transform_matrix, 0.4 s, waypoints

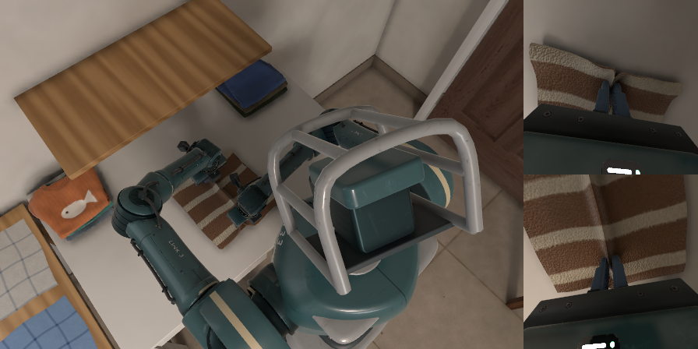R 327 -2 800, 23 0 -97, 1 -100 0, 9. L 495 3 800, 17 1 -99, 2 -100 0, 7. Base. Camera 2 221 1891, 32 -29 -90, -66 -75 1
right matrix: 0.973 0.009 0.229 0.327 0.009 -1.000 0.002 -0.002 0.229 0.000 -0.973 0.800; gripper: 0.009
left matrix: 0.985 0.016 0.171 0.495 0.015 -1.000 0.006 0.003 0.171 -0.003 -0.985 0.800; gripper: 0.007
base: 0.000 0.000 0.000

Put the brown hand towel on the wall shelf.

right matrix: 0.975 0.008 0.221 0.325 0.009 -1.000 -0.004 -0.004 0.221 0.006 -0.975 0.807; gripper: 0.004
left matrix: 0.984 0.016 0.176 0.495 0.014 -1.000 0.011 0.004 0.176 -0.009 -0.984 0.807; gripper: 0.005
